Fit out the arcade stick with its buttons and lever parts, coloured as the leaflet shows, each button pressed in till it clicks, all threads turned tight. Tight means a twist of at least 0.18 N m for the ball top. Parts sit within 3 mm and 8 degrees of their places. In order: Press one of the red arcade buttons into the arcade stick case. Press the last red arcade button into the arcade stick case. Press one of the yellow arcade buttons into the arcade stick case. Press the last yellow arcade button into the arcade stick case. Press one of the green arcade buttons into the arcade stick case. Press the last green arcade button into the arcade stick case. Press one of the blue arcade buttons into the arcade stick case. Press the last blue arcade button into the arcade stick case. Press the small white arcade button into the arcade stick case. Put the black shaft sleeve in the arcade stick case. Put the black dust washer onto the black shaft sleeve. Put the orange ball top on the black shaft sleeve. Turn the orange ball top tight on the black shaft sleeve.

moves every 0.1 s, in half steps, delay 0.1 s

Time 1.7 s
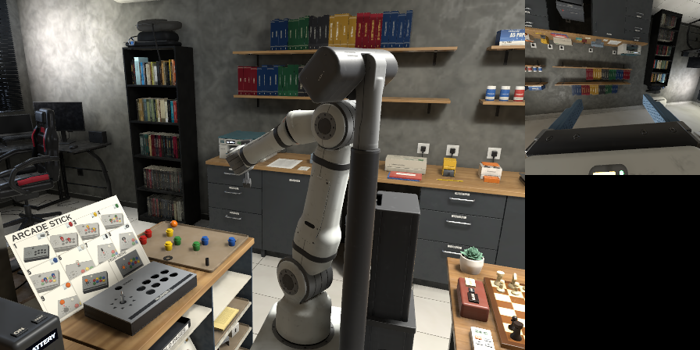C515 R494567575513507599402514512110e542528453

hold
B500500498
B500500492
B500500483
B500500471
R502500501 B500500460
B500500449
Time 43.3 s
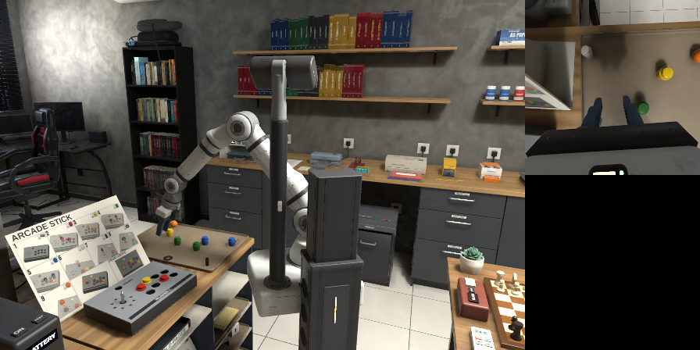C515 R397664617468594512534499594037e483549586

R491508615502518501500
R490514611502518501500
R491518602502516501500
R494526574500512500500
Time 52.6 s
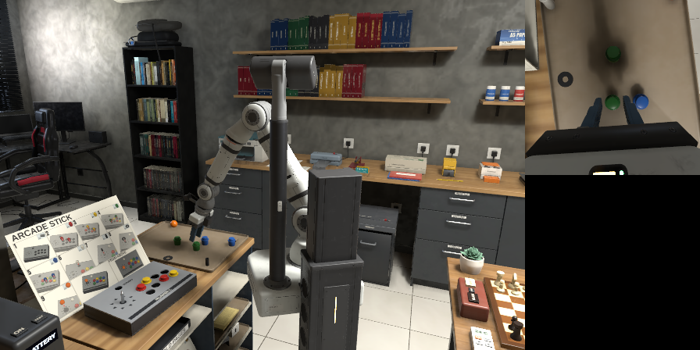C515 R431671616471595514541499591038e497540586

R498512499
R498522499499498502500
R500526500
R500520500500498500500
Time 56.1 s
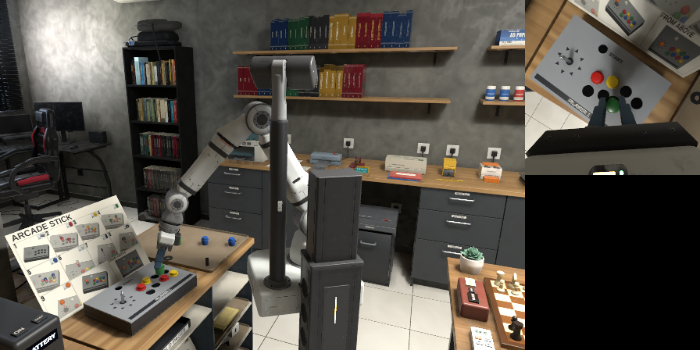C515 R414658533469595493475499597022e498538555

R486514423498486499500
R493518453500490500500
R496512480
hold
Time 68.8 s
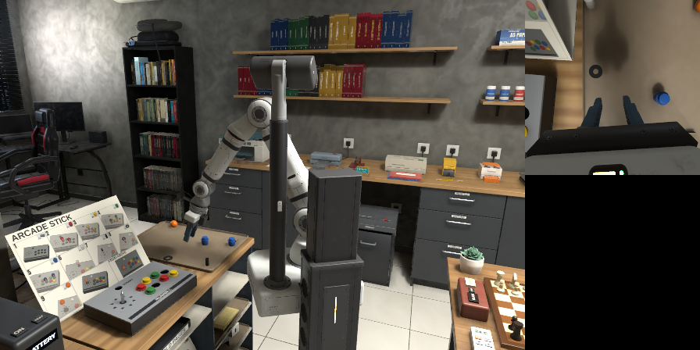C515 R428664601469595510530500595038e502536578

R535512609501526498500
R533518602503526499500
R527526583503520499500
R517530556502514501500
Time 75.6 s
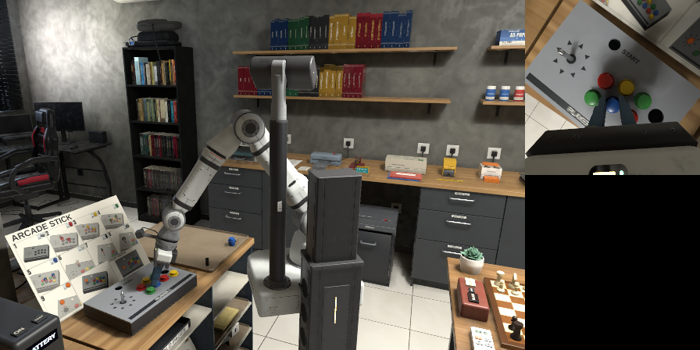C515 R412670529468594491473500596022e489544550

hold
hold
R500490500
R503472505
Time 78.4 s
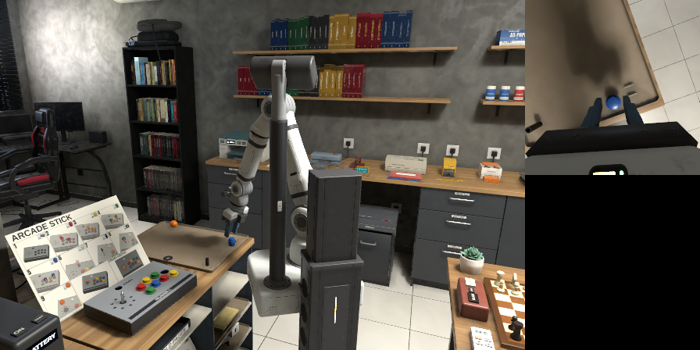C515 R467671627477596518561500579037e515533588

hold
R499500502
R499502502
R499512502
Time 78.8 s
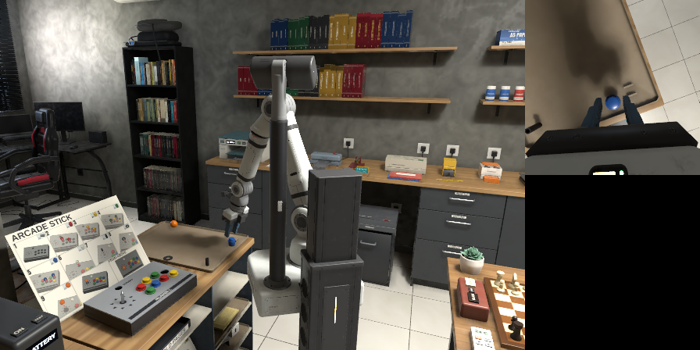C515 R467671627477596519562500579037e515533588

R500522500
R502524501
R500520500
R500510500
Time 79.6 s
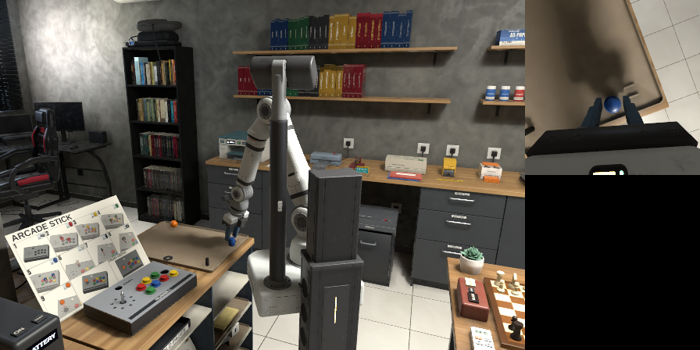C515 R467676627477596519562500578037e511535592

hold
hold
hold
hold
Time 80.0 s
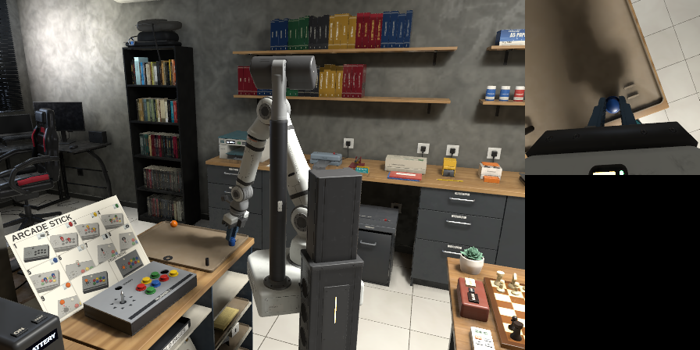C515 R467676627477596519561499579022e510535592

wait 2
R499482497
R493466489500496500500
R475456462500488500500
R457460433500478500500
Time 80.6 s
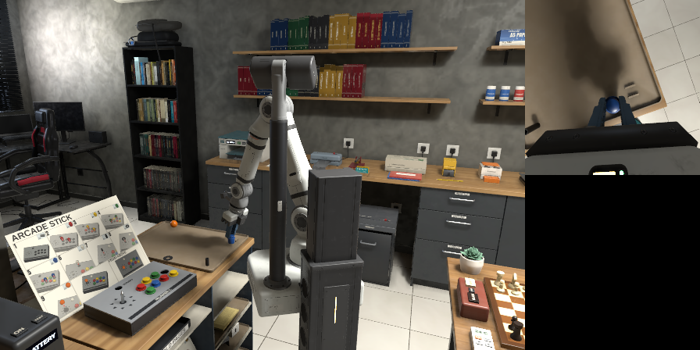C515 R466672626477596518560499580023e513534589

R443468413500470500500
R437478405498468499500
R434484402498468499500
R435486400498468499500
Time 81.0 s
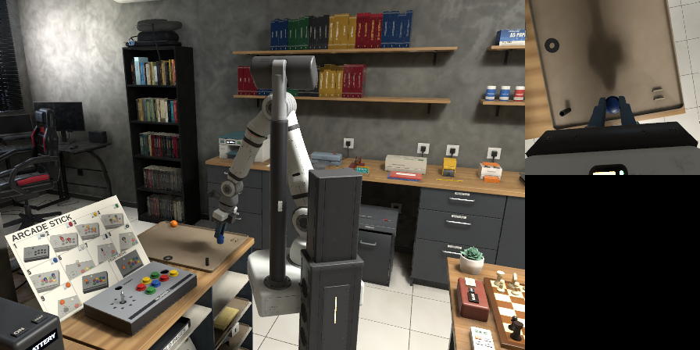C515 R455666610474596514544499590022e515531580

R435486400499468502500
R437488400497468501500
R435488400497470501500
R437486400498470499500
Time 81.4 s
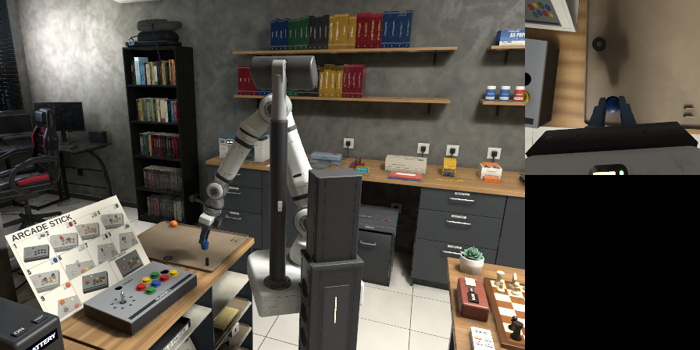C515 R441663591472596508523499597022e512532574

R437486400500472500500
R437488400500474500500
R437488400497476501500
R438488403497476501500
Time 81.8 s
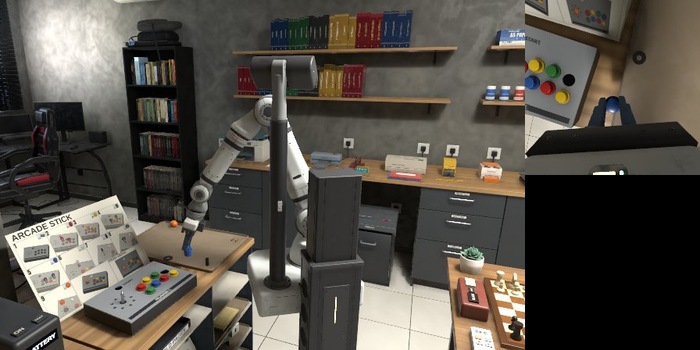C515 R430661574471596503507499600022e506533568

R441492406498478499500
R443498413498480499500
R457506435499486502500
R472512459499492502500
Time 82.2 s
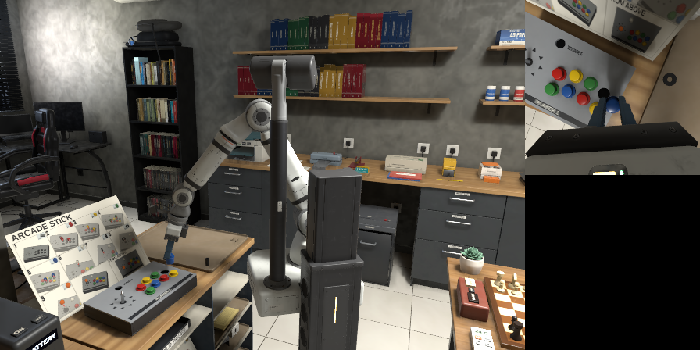C515 R416659554471596498491500600022e499536562

R487510481
R496506492
hold
hold
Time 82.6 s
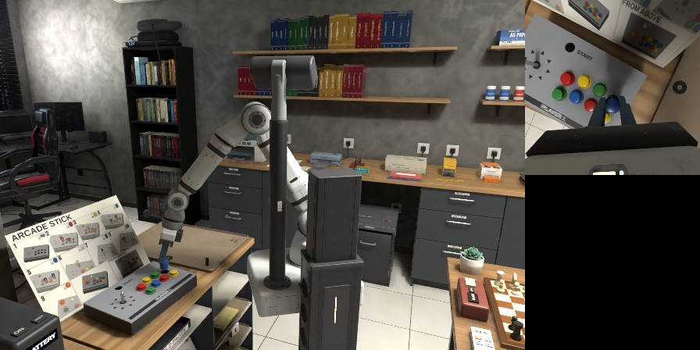C515 R414661550471596497489500599022e496538560

hold
R499508502
R498516499
R498524499501498498500
R500524500
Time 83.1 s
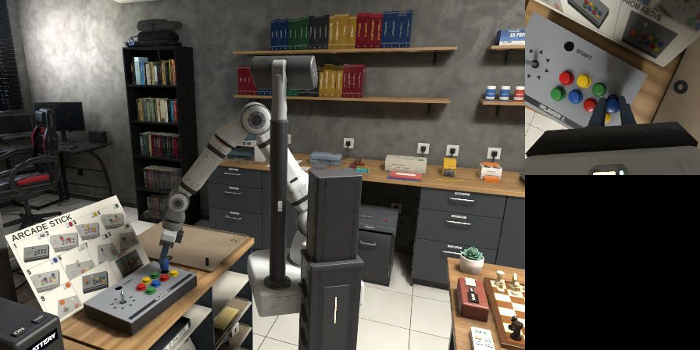C515 R414662551471596497489500599022e495539560

R502528501
R500530500
R498532499
R497528501
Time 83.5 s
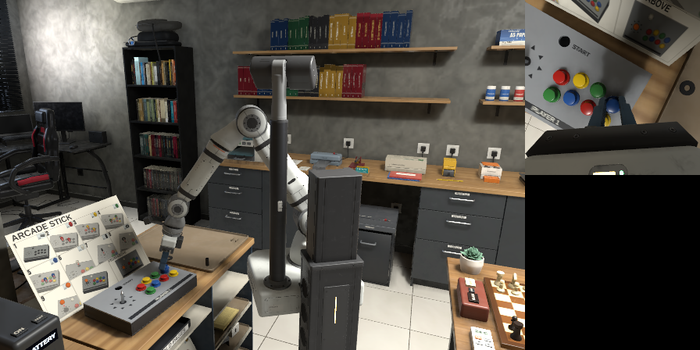C515 R414667550471596497488500599022e491541559

R497518501
hold
R499504502
R501494503
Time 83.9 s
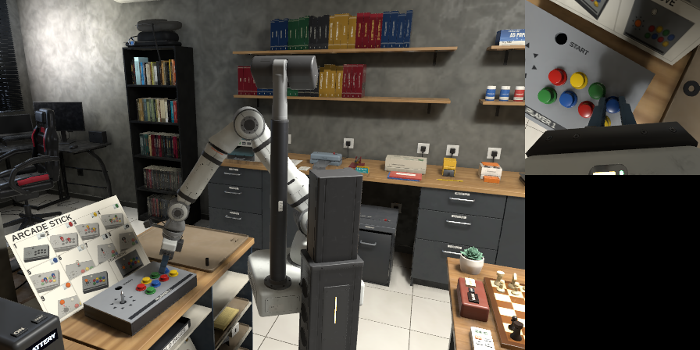C515 R414670550471596497488499599022e489542559

R501492503
hold
hold
R501492503500502500510
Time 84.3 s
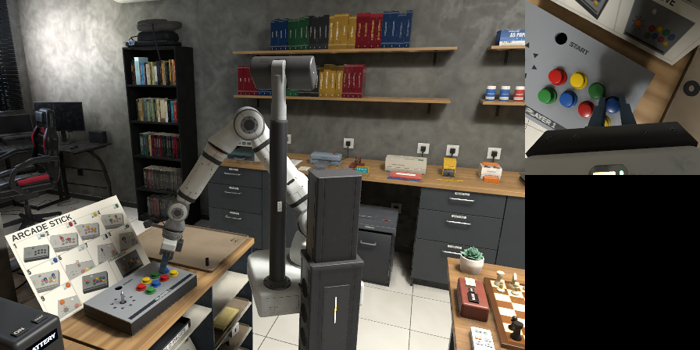C515 R414670550472596497488499599022e489542559

R501492503498502499506
hold
R500496500500500500500
R500490500
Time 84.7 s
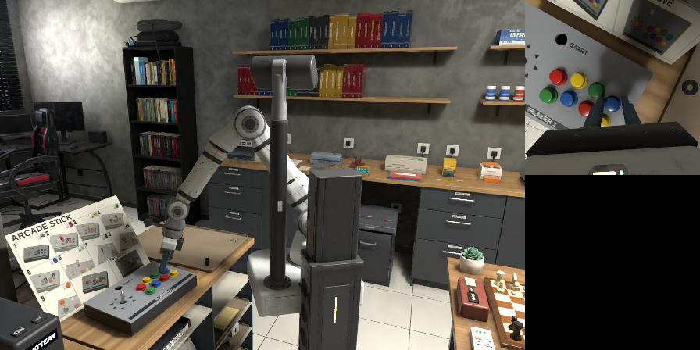C515 R414669551472596497488500599029e490542559

R499472502
R493462521499500502503
R480464548
R469474574499492502500
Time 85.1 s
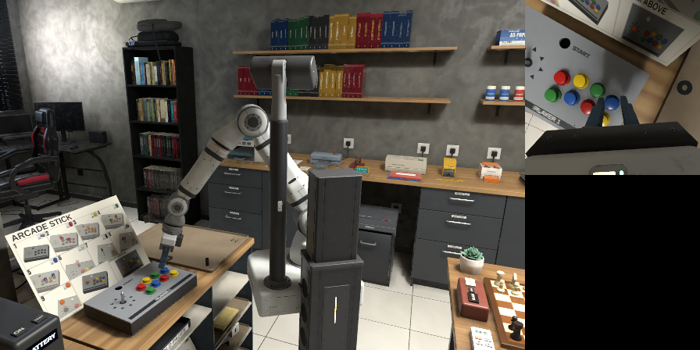C515 R414665552471596497488500599029e493540560

R463486585499476502500
R461496590501468504500
R457502597500468506500
R453506602500468506500
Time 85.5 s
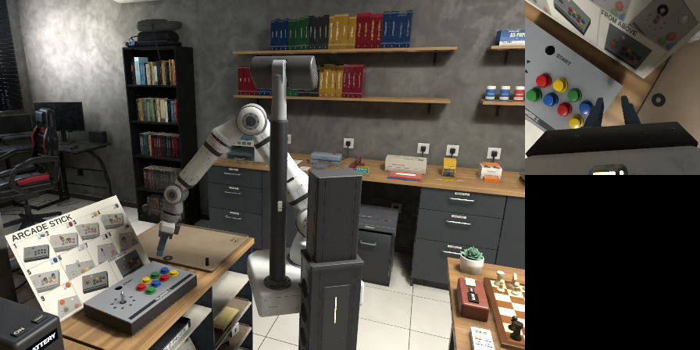C515 R407661567470595492476500597032e491541568

R446506602499466504500
R443506593499462504500
R443504582499462504500
R436506576498466506500
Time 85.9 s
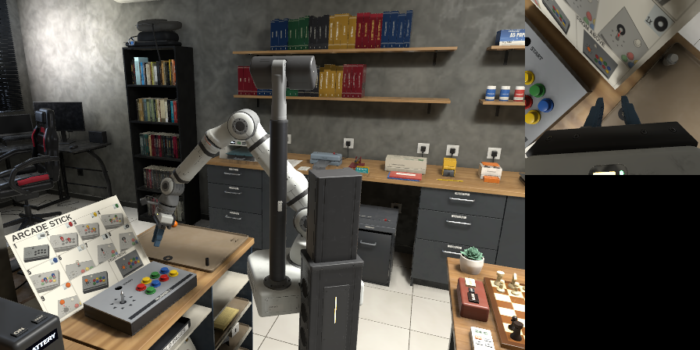C515 R397662587470594483454501589032e484547580

R424506574499476504500
R412508567499482504500
R403508556499482502500
R401512543499478502500
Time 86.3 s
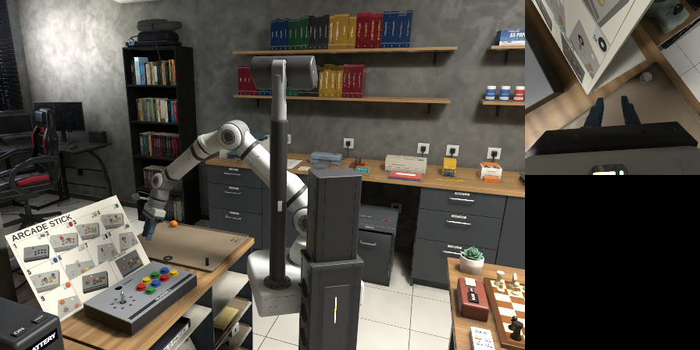C515 R385663600471593477439501579032e473559590

R403518531499476504500
R423524521499482504500
R451530513499490502500
R477526507
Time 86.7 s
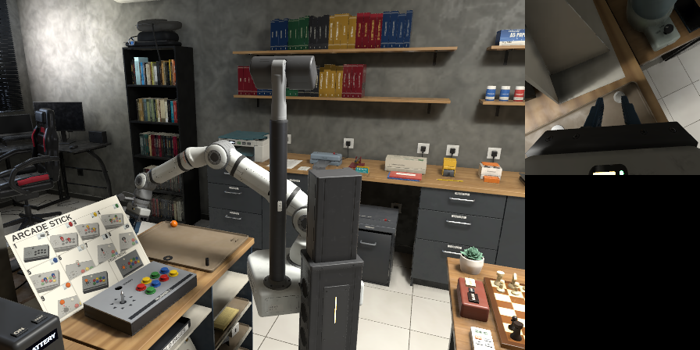C515 R366666609474592472427501569032e461579596

R491516501
hold
hold
hold
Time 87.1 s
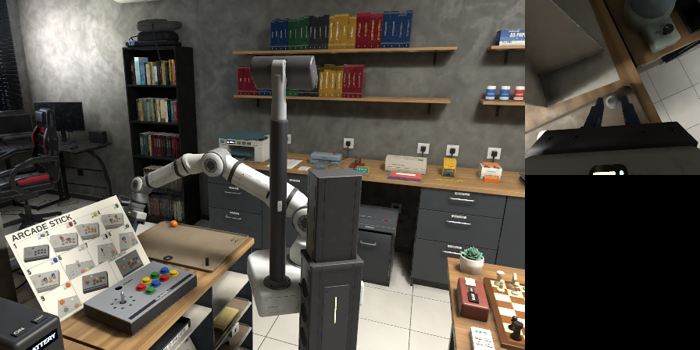C515 R362671610475592471426501567032e458584597

R499510497
R499520496499502502500
R501524496
R501518498
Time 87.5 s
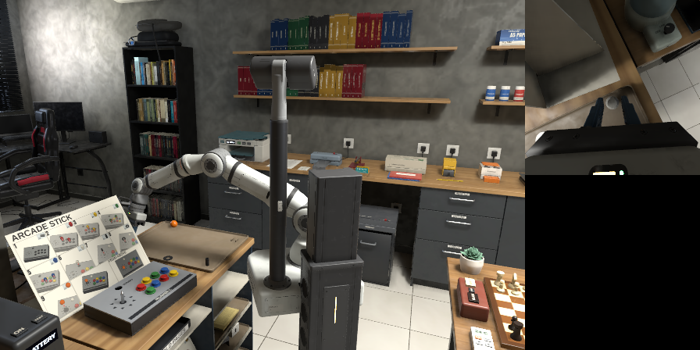C515 R361672610474592471426501567032e458585597

R500510500
hold
hold
R503500499500500500468
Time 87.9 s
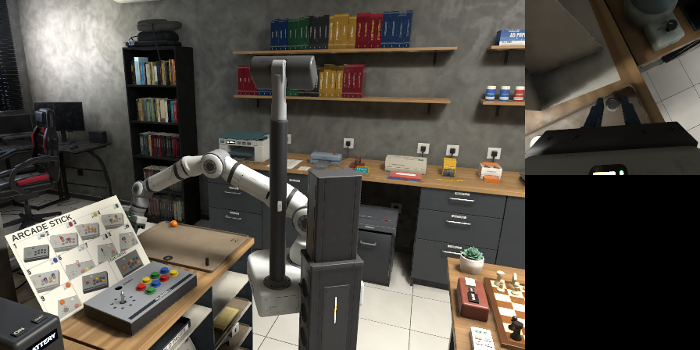C515 R361675610474592471426500568032e457585597

hold
R500500500
hold
hold
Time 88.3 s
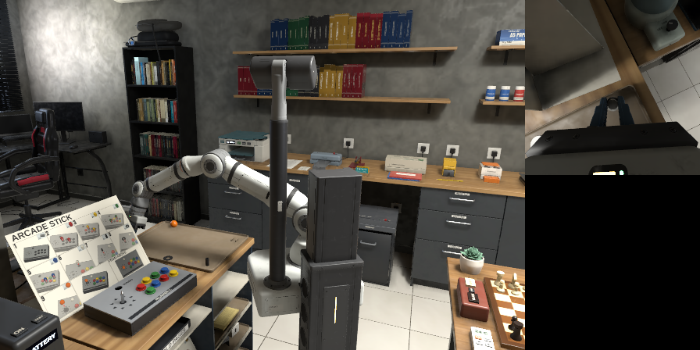C515 R361675610474592471426500568018e457585597

hold
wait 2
R504482499
R512466496
R531456489500506500500
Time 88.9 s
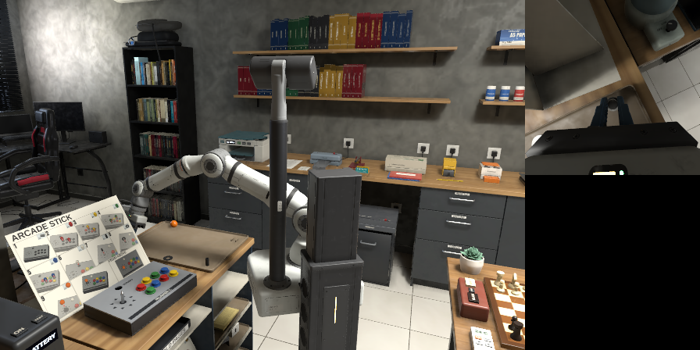C515 R362674610474592471426500568017e458585597

R550462483500514500500
R566470480500524500500
R575478477501532498500
R585484467501536498500
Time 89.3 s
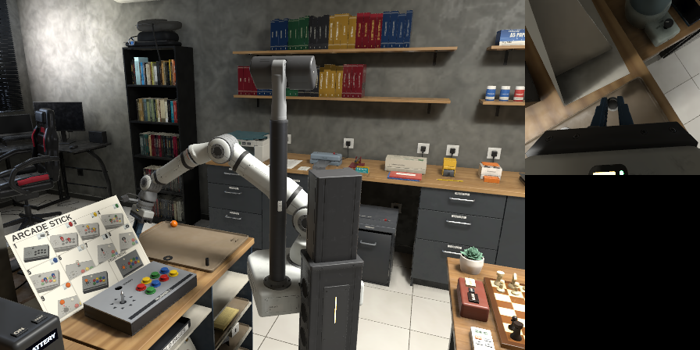C515 R372666606470592474435500576017e465571594

R591486457501538498500
R586484440500536500500
R574484424500532500500
R554486409501524498500
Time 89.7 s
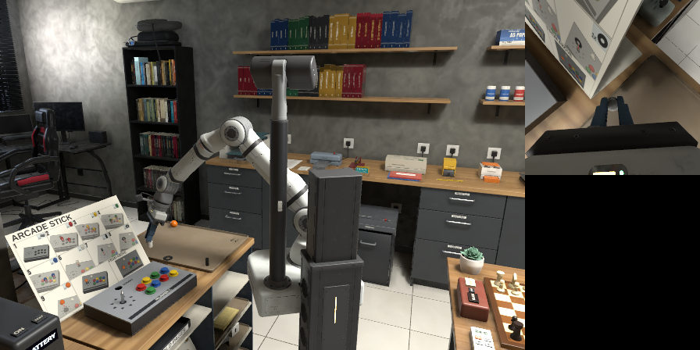C515 R387664598465592482454500589017e478553586

R536486398499520497500
R516488391498514499500
R502488389500510500500
R492490387500506500500
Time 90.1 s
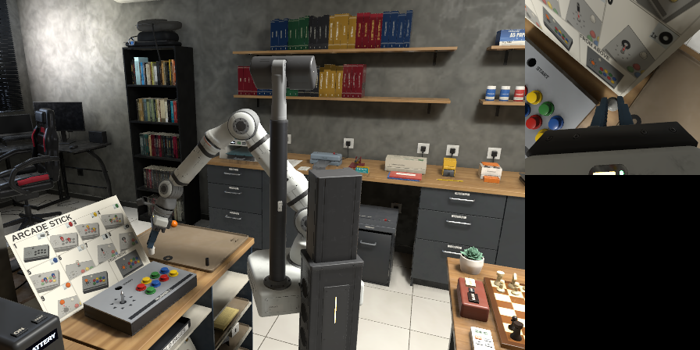C515 R395661576463592488468500595017e485545575

R483490389
R476492389497502501500
R474492390497504501500
R474490390497506501500
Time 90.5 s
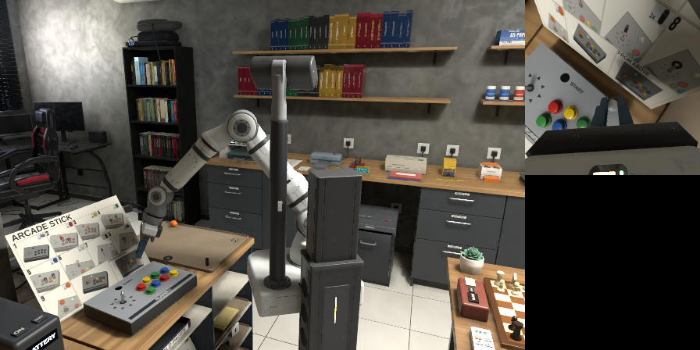C515 R392659557463592489471500596017e484545564

R474492390500508500500
R475496394500508500500
R476502401
R483510427
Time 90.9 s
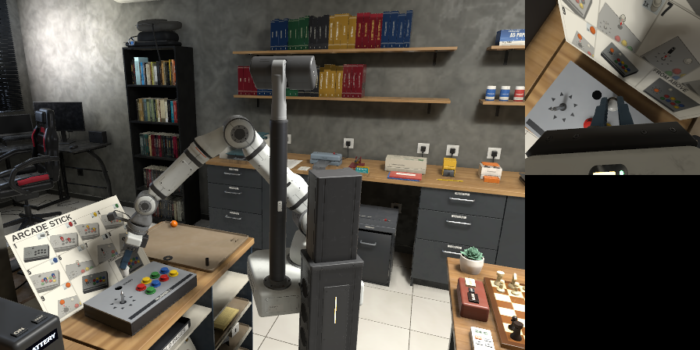C515 R385658533462592492476499597017e481548554

R491514453498498499500
R496512480
hold
R500500500499498502500
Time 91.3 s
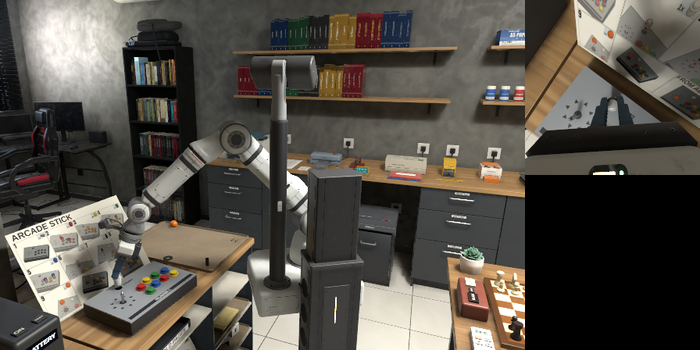C515 R383660524462592491476500597017e478552548

hold
hold
hold
R499508502501502496500
R497518501502502494500
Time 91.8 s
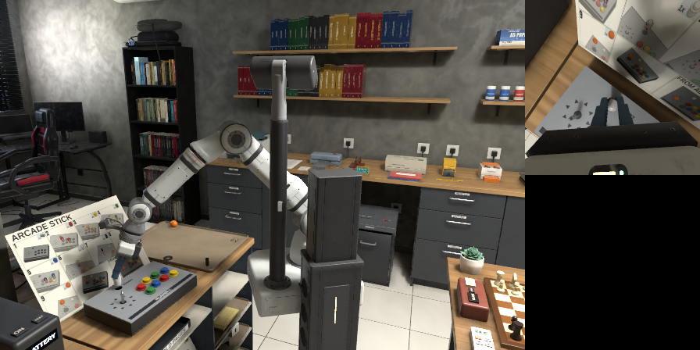C515 R383660524462592490475500597017e478552548

R497524501
R500526500
R502526501
R500530500
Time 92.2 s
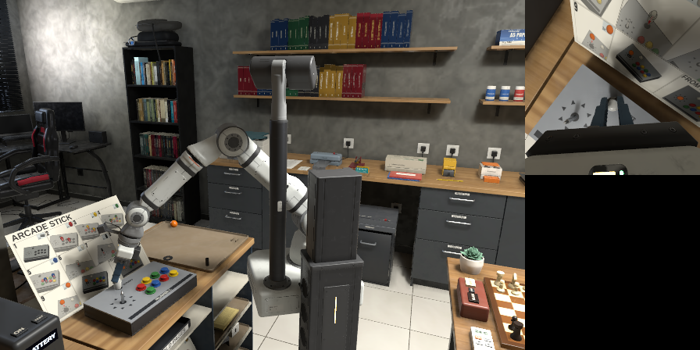C515 R383664524464593491476500597017e476554548

R498532499
R496528499
R496520499
hold
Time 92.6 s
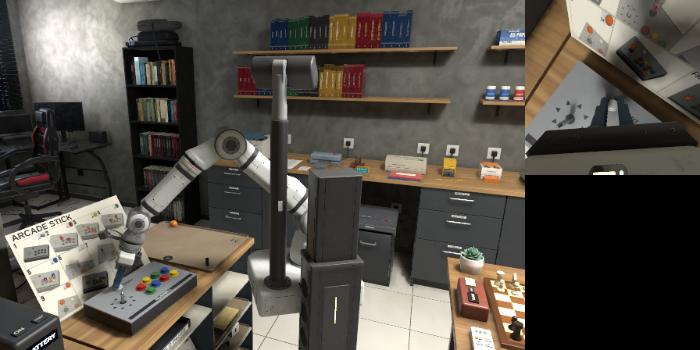C515 R383669524464593491476500597017e474556547

R496508499
R498498499
R498496499
R498494499
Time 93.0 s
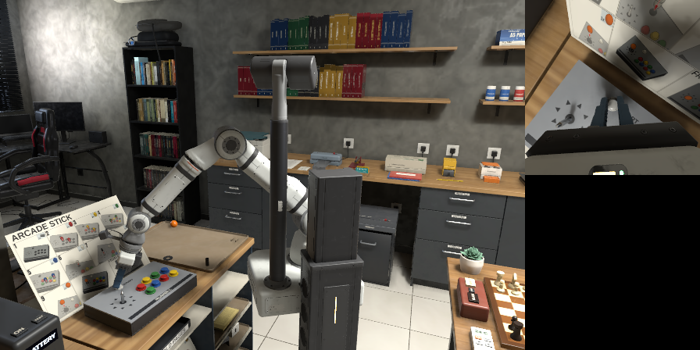C515 R383669524464593491476500597017e474556547

hold
hold
R498494499500500500510
R498494499500500500507
hold
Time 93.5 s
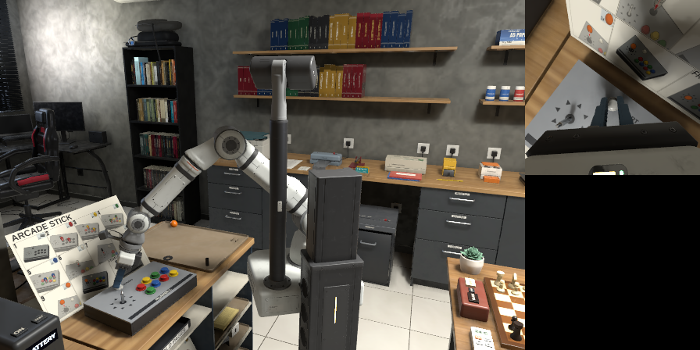C515 R383669524465593491476500597017e474556547

hold
R501490503
R505472504
R523460520500502500504
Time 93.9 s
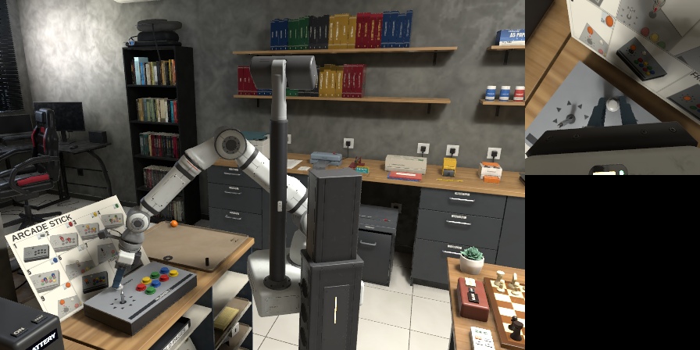C515 R383668524465593491476500597024e474556547

R550464546500506500500
R573478571501510498500
R586492582501510498500
R589502585501512496500
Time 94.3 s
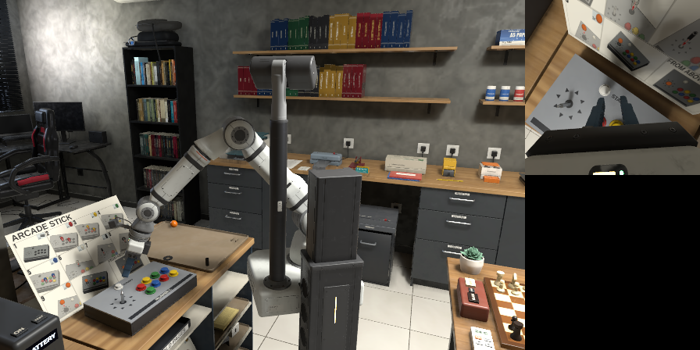C515 R392661532464593493479500598028e483548552

R589506585501514496500
R588506584501514496500
R588508584501516496500
R589508585501516496500
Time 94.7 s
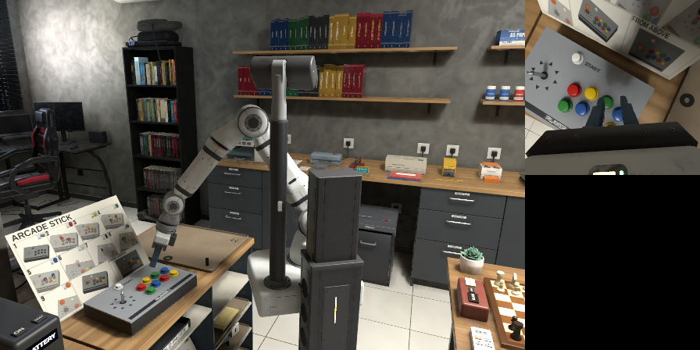C515 R410662548465594496488500599028e493540559

R589508585501518498500
R589508587501520498500
R587508586501520496500
R586512584501520496500
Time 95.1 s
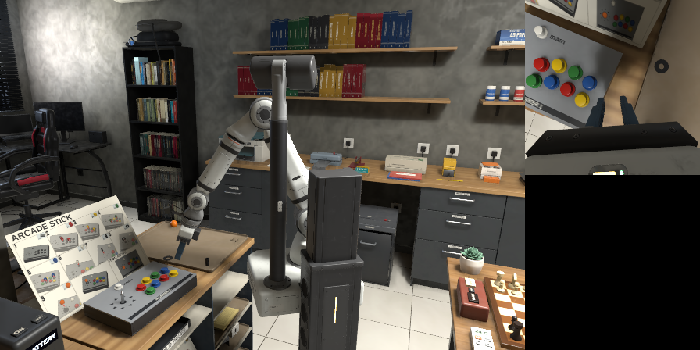C515 R428664565466594500500500600028e504534565

R583520581501520496500
R568526567501518498500
R546532545501512498500
R523528525501508498500
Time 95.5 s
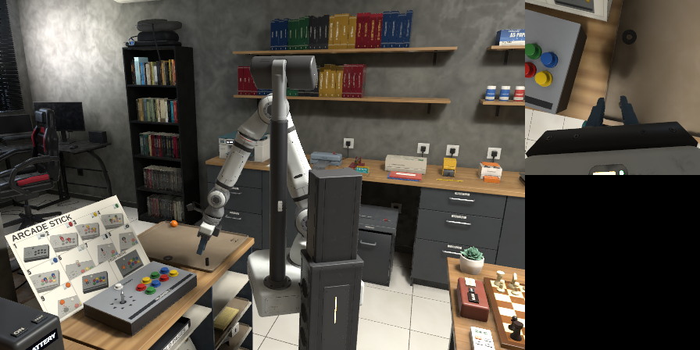C515 R444667580468595505513500599028e510532570

hold
hold
hold
hold
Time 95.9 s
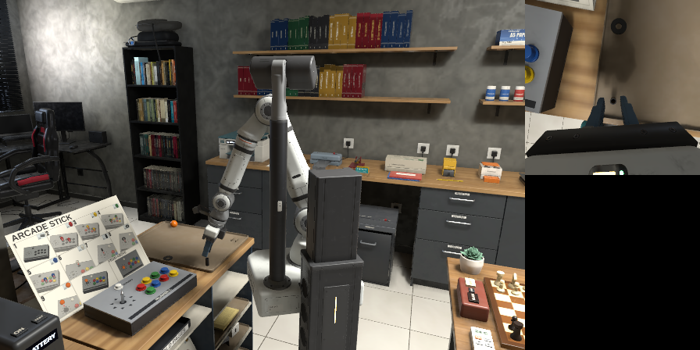C515 R447671583469595506516499599028e508533572

R499514502
R502530501
R502540501500502500500
R500538500
